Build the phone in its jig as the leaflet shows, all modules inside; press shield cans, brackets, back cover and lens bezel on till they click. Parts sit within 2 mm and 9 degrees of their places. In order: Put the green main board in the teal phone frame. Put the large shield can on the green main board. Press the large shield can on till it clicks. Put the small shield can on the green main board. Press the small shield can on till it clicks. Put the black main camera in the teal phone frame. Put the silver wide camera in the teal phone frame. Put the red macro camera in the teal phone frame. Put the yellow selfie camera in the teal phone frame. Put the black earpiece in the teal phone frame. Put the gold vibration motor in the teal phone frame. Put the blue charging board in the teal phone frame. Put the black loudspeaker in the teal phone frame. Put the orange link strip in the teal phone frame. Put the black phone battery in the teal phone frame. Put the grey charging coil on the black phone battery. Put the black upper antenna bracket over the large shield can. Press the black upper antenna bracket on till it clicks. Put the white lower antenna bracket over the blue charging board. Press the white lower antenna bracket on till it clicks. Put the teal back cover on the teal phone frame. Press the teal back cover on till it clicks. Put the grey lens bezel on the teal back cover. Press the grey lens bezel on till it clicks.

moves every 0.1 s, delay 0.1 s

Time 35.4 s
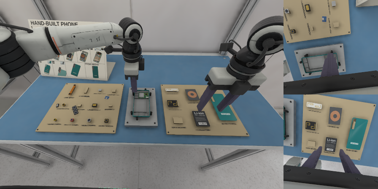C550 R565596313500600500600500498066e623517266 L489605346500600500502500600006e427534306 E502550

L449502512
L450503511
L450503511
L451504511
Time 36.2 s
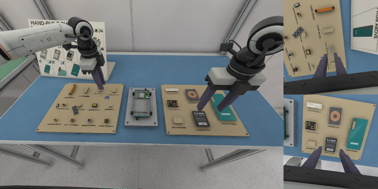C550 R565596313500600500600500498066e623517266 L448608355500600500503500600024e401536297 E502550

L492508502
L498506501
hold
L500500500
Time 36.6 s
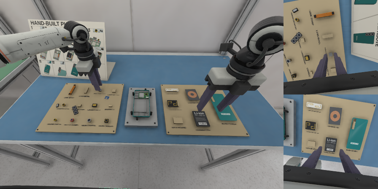C550 R565596313500600500600500498066e623517266 L444611356500600500503500600024e399538296 E502550

hold
L500500500
L500503500500499500500
L500507500
L500509500
L500509500
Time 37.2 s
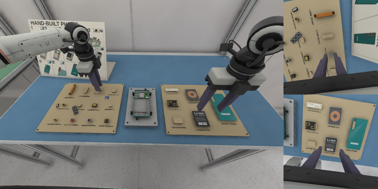C550 R565596313500600500600500498066e623517266 L444612356500600500502500600024e399538296 E502550

L500507500500499500500
L500505500
hold
L500501500
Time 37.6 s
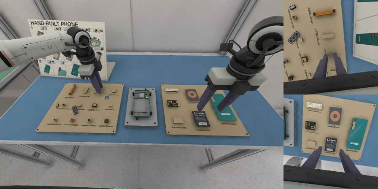C550 R565596313500600500600500498066e623517266 L444615356500600500502500600024e399540296 E502550

L500501500500500500486
hold
hold
hold
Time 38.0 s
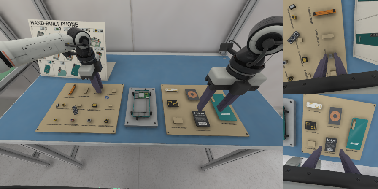C550 R565596313500600500600500498066e623517266 L444615356500600500501500600016e399540296 E502550

L500500500500500500496
hold
L500500500500500500496
L500500500500500499504
hold
L500499500
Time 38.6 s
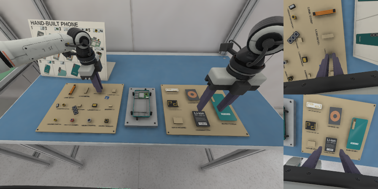C550 R565596313500600500600500498066e623517266 L444615356500600500502500600013e399540296 E502550

L500493500
L502487499
L514483497
L529482495e513488507
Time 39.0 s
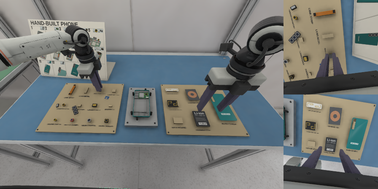C550 R565596313500600500600500498066e623517266 L444613356501600500501500600013e399539296 E502550

L542486493500501501500
L549492491
L552496490
L553496491
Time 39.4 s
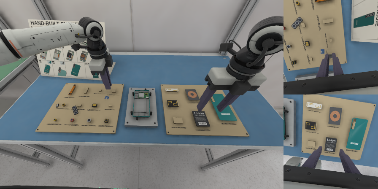C550 R565596313500600500600500498066e623517266 L461607353500600500502500600013e407535301 E502550

L553497491
L553497490
L552498490
L549498491
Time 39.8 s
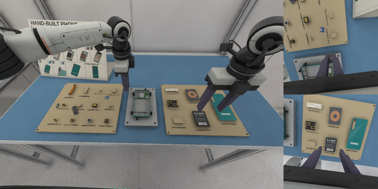C550 R565596313500600500600500498066e623517266 L484605348499600500502500600013e423535306 E502550

L542499493
L534501494
L521505496
L510508498
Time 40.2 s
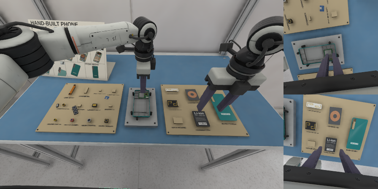C550 R565596313500600500600500498066e623517266 L503605345500600500502500600013e438535307 E502550

L503506500
hold
hold
hold
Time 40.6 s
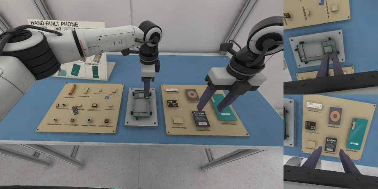C550 R565596313500600500600500498066e623517266 L506607345500600500502500600013e441536307 E502550

L500502500
L499504500
L499506500
L500505500
L500503500
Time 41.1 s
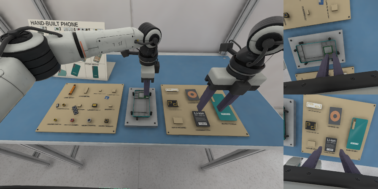C550 R565596313500600500600500498066e623517266 L505609345500600500502500600013e440537307 E502550

L500502500500500500510
L500501500500500500506
hold
hold
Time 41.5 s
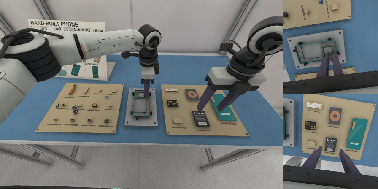C550 R565596313500600500600500498066e623517266 L506610345500600500502500600013e440537307 E502550

L500500500
hold
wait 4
L500499500
L500498500500500500481
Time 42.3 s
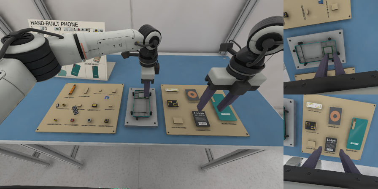C550 R565596313500600500600500498066e623517266 L506610345500600500502500600019e440537307 E502550

hold
hold
hold
hold
